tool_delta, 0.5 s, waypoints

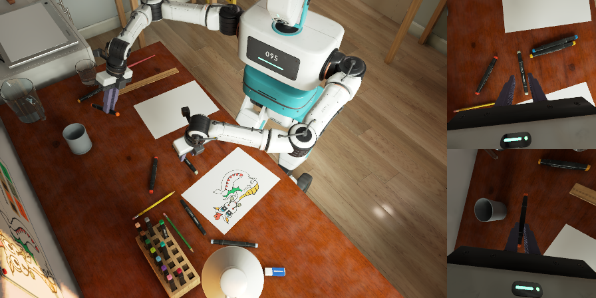R -417 1025 938, -32 93 -18, 57 34 75, 14. L -114 1066 755, -22 94 28, 82 3 57, 36. Base. Camera 1133, 1 81 59, 100 -2 0

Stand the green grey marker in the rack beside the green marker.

R501501497500500500486 L499505553499502494500 B500500500
